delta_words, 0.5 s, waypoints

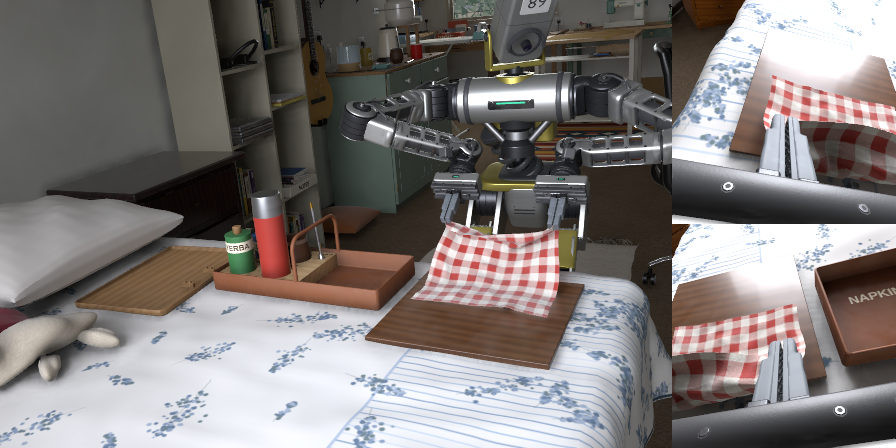R 209 496 1517, -40 54 -74, -88 0 48, 2. L 425 497 1399, -40 54 -74, -88 0 48, 2. Base. Camera 641, -3 30 95, 99 11 0

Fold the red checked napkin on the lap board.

R left 29 down 20 near 51 cw 1 close 2 L left 29 down 18 near 51 tipaway 1 cw 1 open 1 B500500500
